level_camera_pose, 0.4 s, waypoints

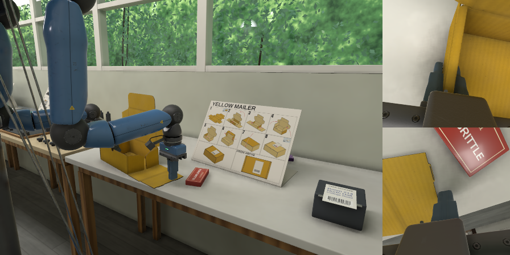R -63 373 821, 0 100 0, 71 0 -71, 0. L -358 375 1117, 34 88 34, 70 0 -71, 13. Base. Camera 405, 0 23 97, 100 -1 0
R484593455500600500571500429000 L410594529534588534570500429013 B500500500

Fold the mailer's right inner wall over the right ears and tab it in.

R485594456500600500571500429000 L411596530535587535570500429004
